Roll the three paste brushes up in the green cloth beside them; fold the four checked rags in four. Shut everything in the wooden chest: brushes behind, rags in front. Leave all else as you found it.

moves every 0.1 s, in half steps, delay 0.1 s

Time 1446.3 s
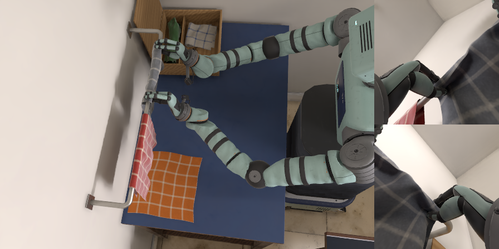C566 R452749433403480512520402498011t513525605i519548607m504549607e560792455 L446748384403480512480598503012t513478606i517453607m504454607e536779324

R528498496t501516495 L528498496
R528498496i498485495 L530498496
R526498497 L530500496
R522498497m501489495 L526500497
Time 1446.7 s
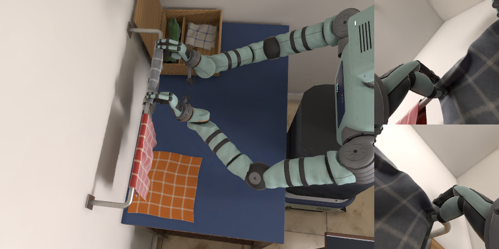C566 R455749432403479512520402497013t513524606i519549607m503550608e562794456 L449749383403479512480598503015t513480606i517453607m504452608e537780322

R510498499t501513496i499489496m501493497 L514500498t501479495
R500500500 L500500500t501488497i501502499m500501500
R500502500t501510497 L498504500t501487497i500503499m500501500
R504498499t501511497i499493497 L502500500t501486496i500505498m500502499
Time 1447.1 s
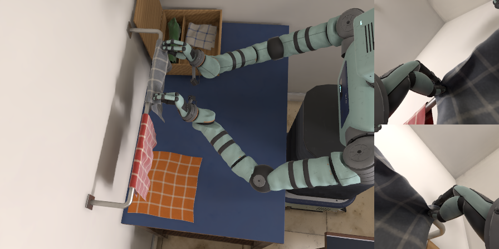C566 R458749432403479512520402498001t513529604i518542605m504543605e562795456 L452749383403479512480598502000t513472605i517461604m504459604e538781322

R508496499 L508496499t501485495i499506497m500503498
Lm500504499
Ri499492497
Li500509497
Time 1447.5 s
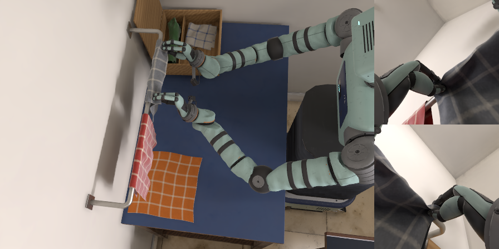C566 R458749432403479512521402498000t513530604i518542605m504544605e563795456 L452749383403479512479598503000t513470605i517458605m504459605e538782321

hold
Rt500511496m500496498
Ri498491496
hold
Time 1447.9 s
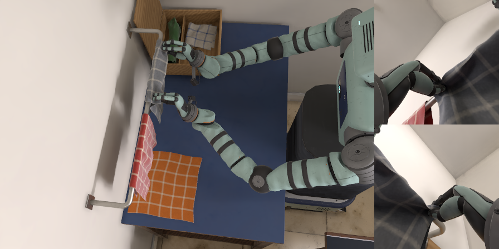C566 R458749432403479512521402498000t514530604i519542605m504543605e563795456 L452749383403479512479598502000t513470605i518459605m504460605e538782321

Lt500486495
hold
hold
hold
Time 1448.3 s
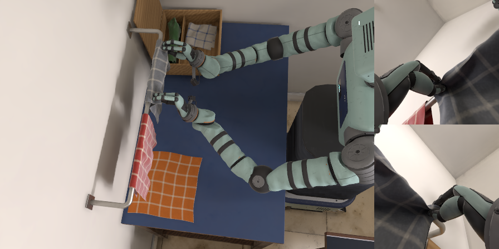C566 R458749432403479512521402498000t513530604i517542605m504543605e563795456 L452749383403479512479598502000t513470605i518459605m504460605e538782321

hold
hold
R506496499t501513496i499490496m500495498 L506496499t501484495i498509496m500504498
R510496499500500498500t501514496 L508494499500500498500t501483494i498510496
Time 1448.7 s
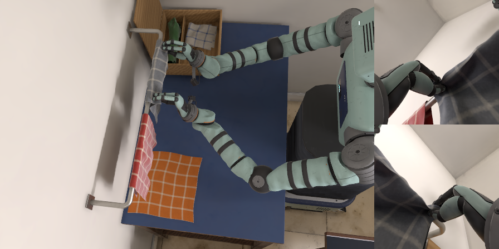C566 R458749432403479512521402498000t513530604i517542605m504543605e563795456 L452749383403479512479598502000t513470605i518459605m504460605e538782321

R514494498499500494500 L514494496499500494500
R518492498499500492500i500489495 L520494495499500492500
R524492495499500490500t502514495 L524494495499500490500
R528492496498500488500 L528492496498500488500
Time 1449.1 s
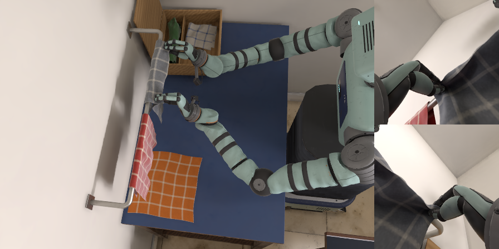C566 R461749432402485512515401498000t512530605i515543605m504543605e566799456 L455749383402484512484599502000t512470605i515458605m503460605e539784317

R530494496498500488500 L528492496498500488500e506504481
R530492496498500488500 L528492496498500488500e504504481
R530494498498500486500e519520489 L532496496498500486500e508508483
R532496496498502484500e518516500 L532498496498500484500
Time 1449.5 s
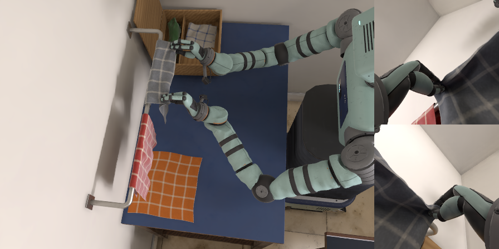C566 R467749431401495512505400500000t512530604i515543605m504543605e572805453 L461748382401495512495600501000t512470605i515458605m503460605e541786312

R534496496498502482500e517512506 L532498496498500482500
R534500498497500480500e515512506 L532502496497500478500
R534504498497500476500e513508510 L534502496497500476500
R536504495497500474500 L536504495497498476500
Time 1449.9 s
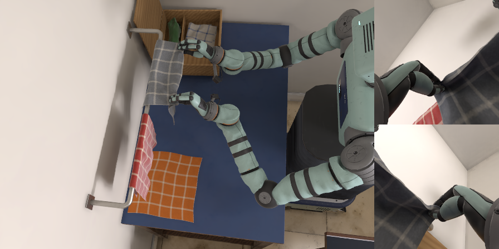C566 R474750430401510512490400502000t512530604i515543605m504543605e575808455 L468750381401510512510599499000t512469605i515458605m503460605e543788309

R535504493497500474500 L536504495497500476500
R534506496497500476500 L534504496497500476500
R532506496497500476500 L534504496497500476500
R532504496497500474500 L534506496497500474500
